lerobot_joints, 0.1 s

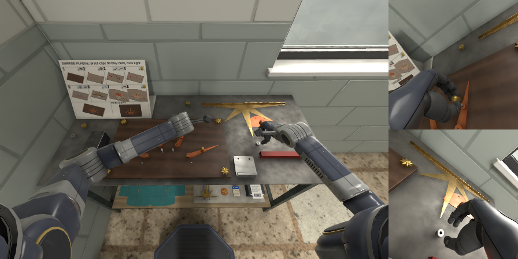R joints 74 51 -94 92 32 -52 31, 527 -319 59, 4 0 -100, 100 -7 4, 25, tips 15 26 125, 23 67 125, 7 67 125, -10 40 66, -22 39 59. L joints 20 51 -82 82 12 -81 77, 558 59 74, 4 1 -100, -97 -25 -5, 7, tips 16 -37 123, 24 -60 124, 7 -59 124, -11 -43 56, -22 -42 51. Torso joints 627. Base. Head 0 53. Camera 108 -1 680, 60 0 -80, 0 -100 0
{"right_j1.pos": 74.3, "right_j2.pos": 51.5, "right_j3.pos": -94.4, "right_j4.pos": 91.9, "right_j5.pos": 32.4, "right_j6.pos": -52.3, "right_j7.pos": 30.6, "right_grip.pos": 27, "right_thumb_x.pos": 14.7, "right_thumb_y.pos": 26.4, "right_thumb_z.pos": 124.7, "right_index_x.pos": 23.3, "right_index_y.pos": 66.9, "right_index_z.pos": 125.2, "right_middle_x.pos": 6.7, "right_middle_y.pos": 66.9, "right_middle_z.pos": 125.1, "right_ring_x.pos": -9.9, "right_ring_y.pos": 40.3, "right_ring_z.pos": 65.8, "right_little_x.pos": -21.7, "right_little_y.pos": 39.5, "right_little_z.pos": 59.3, "left_j1.pos": 19.9, "left_j2.pos": 51.1, "left_j3.pos": -81.9, "left_j4.pos": 82.1, "left_j5.pos": 12.1, "left_j6.pos": -80.5, "left_j7.pos": 76.5, "left_grip.pos": 8, "left_thumb_x.pos": 15.8, "left_thumb_y.pos": -37.0, "left_thumb_z.pos": 122.8, "left_index_x.pos": 23.9, "left_index_y.pos": -59.7, "left_index_z.pos": 124.5, "left_middle_x.pos": 6.5, "left_middle_y.pos": -58.9, "left_middle_z.pos": 124.0, "left_ring_x.pos": -10.5, "left_ring_y.pos": -42.7, "left_ring_z.pos": 55.9, "left_little_x.pos": -22.1, "left_little_y.pos": -41.9, "left_little_z.pos": 50.9, "t1.pos": 627.0, "forward.pos": 0.0, "left.pos": 0.0, "turn_left.pos": 0.0, "pan.pos": 0.0, "tilt.pos": 52.7}

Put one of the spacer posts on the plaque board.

{"right_j1.pos": 74.3, "right_j2.pos": 50.7, "right_j3.pos": -94.8, "right_j4.pos": 91.3, "right_j5.pos": 31.5, "right_j6.pos": -51.6, "right_j7.pos": 30.6, "right_grip.pos": 27, "right_thumb_x.pos": 14.8, "right_thumb_y.pos": 26.4, "right_thumb_z.pos": 124.6, "right_index_x.pos": 23.3, "right_index_y.pos": 67.0, "right_index_z.pos": 125.2, "right_middle_x.pos": 6.7, "right_middle_y.pos": 66.9, "right_middle_z.pos": 125.0, "right_ring_x.pos": -9.9, "right_ring_y.pos": 40.2, "right_ring_z.pos": 65.4, "right_little_x.pos": -21.5, "right_little_y.pos": 39.5, "right_little_z.pos": 59.4, "left_j1.pos": 20.5, "left_j2.pos": 50.6, "left_j3.pos": -82.4, "left_j4.pos": 82.7, "left_j5.pos": 11.6, "left_j6.pos": -80.5, "left_j7.pos": 76.7, "left_grip.pos": 0, "left_thumb_x.pos": 16.9, "left_thumb_y.pos": -51.3, "left_thumb_z.pos": 117.6, "left_index_x.pos": 22.3, "left_index_y.pos": -51.5, "left_index_z.pos": 121.6, "left_middle_x.pos": 6.1, "left_middle_y.pos": -51.8, "left_middle_z.pos": 121.0, "left_ring_x.pos": -10.8, "left_ring_y.pos": -42.9, "left_ring_z.pos": 55.7, "left_little_x.pos": -21.6, "left_little_y.pos": -41.9, "left_little_z.pos": 50.8, "t1.pos": 626.9, "forward.pos": -0.2, "left.pos": 0.2, "turn_left.pos": 0.0, "pan.pos": 0.0, "tilt.pos": 52.7}
